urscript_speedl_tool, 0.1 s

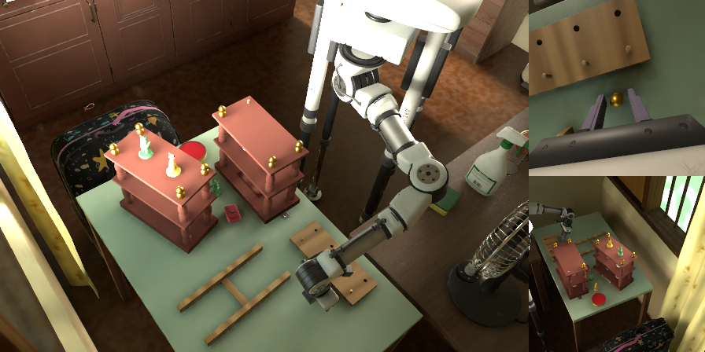R 232 1255 562, 27 94 21, 57 1 -82, 39. Base. Camera 1276, 4 79 61, 100 -5 0

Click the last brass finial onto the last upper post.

speedl(in_tool([0.000, 0.000, 0.000, 0.00, 0.00, 0.00]), a=5)
rq_move(165)
set_base([0.000, 0.000, 0.00])
